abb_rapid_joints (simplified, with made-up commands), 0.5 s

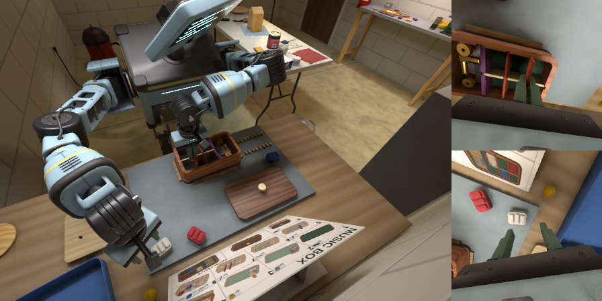R joints 135 26 -102 51 -76 94 -10, 665 -277 119, -1 0 -100, 56 -83 -1, 54. L joints 143 3 -101 97 112 -79 89, 414 -60 98, 0 1 -100, -1 -100 -1, 5. Torso joints 360. Base. Camera 880 -180 681, -57 31 -76, 45 89 3
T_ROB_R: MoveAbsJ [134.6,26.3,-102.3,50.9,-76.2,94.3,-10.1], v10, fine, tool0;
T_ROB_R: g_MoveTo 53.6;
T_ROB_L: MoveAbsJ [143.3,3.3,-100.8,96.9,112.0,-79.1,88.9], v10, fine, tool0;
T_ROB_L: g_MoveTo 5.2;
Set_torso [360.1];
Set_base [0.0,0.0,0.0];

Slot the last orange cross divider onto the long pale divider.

T_ROB_R: MoveAbsJ [134.6,26.3,-102.3,51.0,-76.2,94.3,-10.0], v10, fine, tool0;
T_ROB_L: MoveAbsJ [140.1,2.8,-103.2,98.3,108.3,-76.2,90.5], v80, fine, tool0;
T_ROB_L: g_MoveTo 0.3;
